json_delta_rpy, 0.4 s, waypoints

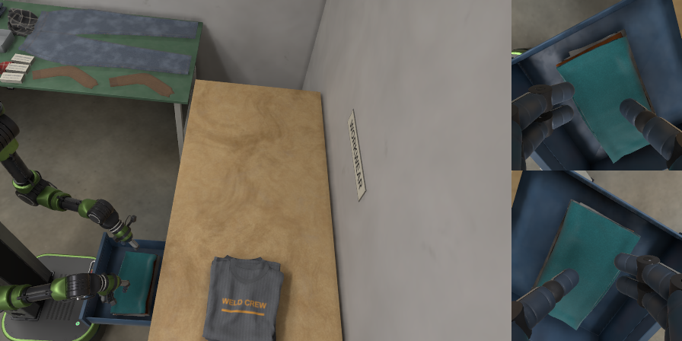R 478 -135 865, 12 1 -99, -82 -56 -10, 32, tips 0 -25 146, 12 24 147, -12 25 146. L 479 76 866, 11 1 -99, 85 -52 9, 41, tips 0 30 146, 12 -28 147, -12 -28 147. Base. Camera 885 -568 2432, 6 57 -82, 99 3 10

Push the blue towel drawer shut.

{"right": {"position": {"x": -34.3, "y": 12.6, "z": 4.8}, "rotation": {"roll": 0.4, "pitch": -5.3, "yaw": 10.3}, "grip": 0.14, "thumb": {"thumb_x": 0.0, "thumb_y": 8.0, "thumb_z": 0.0}, "index": {"index_x": 0.0, "index_y": -7.7, "index_z": 0.0}, "middle": {"middle_x": 0.0, "middle_y": -6.8, "middle_z": 0.0}}, "left": {"position": {"x": -6.7, "y": 15.4, "z": 11.0}, "rotation": {"roll": 0.2, "pitch": -0.8, "yaw": -1.4}, "thumb": {"thumb_x": 0.0, "thumb_y": 0.6, "thumb_z": 0.1}, "index": {"index_x": 0.0, "index_y": 0.1, "index_z": 0.0}, "middle": {"middle_x": 0.0, "middle_y": 0.2, "middle_z": 0.0}}, "base": {"forward": 0.0, "left": -0.1, "turn_left": 0.0}}
